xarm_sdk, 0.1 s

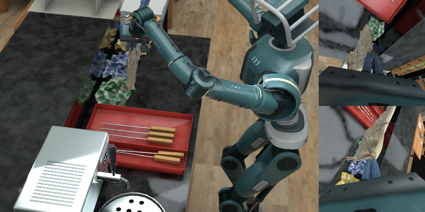R 603 -218 311, 28 62 -74, 58 50 64, 2. L 603 77 310, 32 -34 -88, 92 31 22, 6. Base. Camera 287 1540 1359, 10 -74 -67, -99 -14 1
right.set_servo_cartesian([603.0, -217.7, 311.3, 138.9, -12.5, 141.7])
right.set_gripper_position(15)
left.set_servo_cartesian([602.6, 76.9, 310.5, 166.2, 24.5, 102.9])
left.set_gripper_position(46)
base.move(0.0, 0.0, 0.0)

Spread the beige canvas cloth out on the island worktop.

right.set_servo_cartesian([599.0, -218.4, 305.8, 139.4, -12.5, 142.3])
right.set_gripper_position(25)
left.set_servo_cartesian([598.7, 77.3, 305.5, 167.2, 24.5, 103.3])
left.set_gripper_position(35)
